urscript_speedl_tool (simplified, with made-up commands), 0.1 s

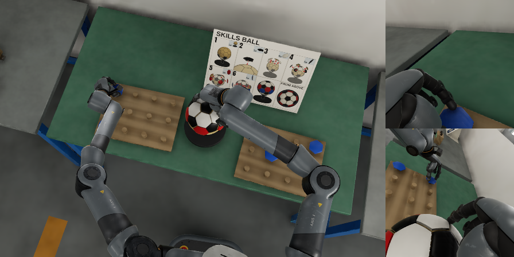R 56 1307 538, 1 100 1, -77 0 64, 65, tips 15 -9 122, 29 101 124, 6 44 75, -13 40 67. L -333 1507 697, 36 91 20, 58 -5 -81, 20, tips 16 -21 123, 26 -71 124, 6 -45 64, -14 -42 56. Base. Camera 2334, 0 95 33, 100 0 0

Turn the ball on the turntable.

right: speedl(in_tool([-0.004, -0.011, 0.002, -0.01, 0.01, 1.21]), a=5)
right: rq_move(122)
right: set_thumb([0.000, 0.000, 0.000])
right: set_index([0.000, 0.000, 0.000])
right: set_middle([0.000, 0.000, 0.000])
right: set_ring([0.000, 0.000, 0.000])
left: speedl(in_tool([0.000, 0.000, 0.000, 0.00, 0.00, 0.00]), a=5)
left: rq_move(241)
left: set_thumb([0.000, 0.000, 0.000])
left: set_index([0.000, 0.000, 0.000])
left: set_middle([0.000, 0.000, 0.000])
left: set_ring([0.000, 0.000, 0.000])
set_base([0.000, 0.000, 0.00])
